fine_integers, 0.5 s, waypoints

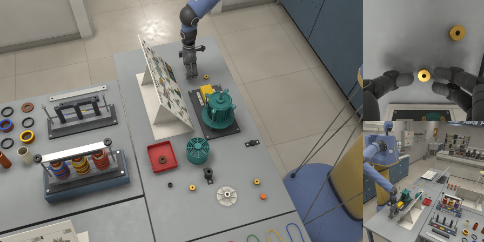R 678 -667 18, -1 2 -100, 1 100 2, 31, tips 0 -28 158, 15 26 160, -15 26 160. Base. Camera 1033 484 1357, -15 -54 -83, -96 27 0
67765,-66711,1807,-146,-31340,-376,3104,0,-2777,15843,1517,2576,16005,-1517,2576,15994,0,0,0

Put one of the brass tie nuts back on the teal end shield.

67740,-66609,539,-147,-31376,-358,3076,0,-2760,15838,1517,2556,16014,-1517,2634,15975,-2,0,-1
